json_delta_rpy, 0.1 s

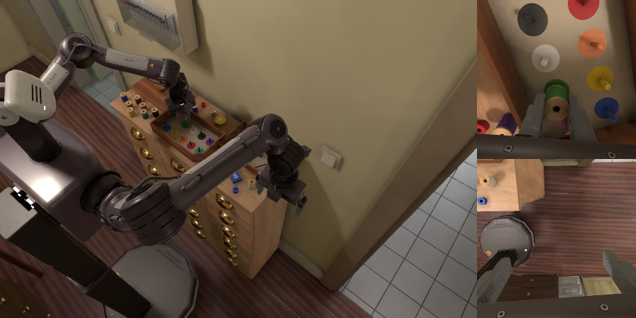R 349 -529 279, 0 0 -100, 0 -100 0, 110. L 554 49 51, 0 0 -100, -89 45 0, 26. Base. Camera -35 -699 1087, 44 35 -83, 59 -81 -2

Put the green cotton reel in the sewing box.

{"left": {"position": {"x": 0.0, "y": 0.3, "z": -2.7}, "rotation": {"roll": 0.1, "pitch": 0.1, "yaw": 0.0}, "grip": 0.34}}
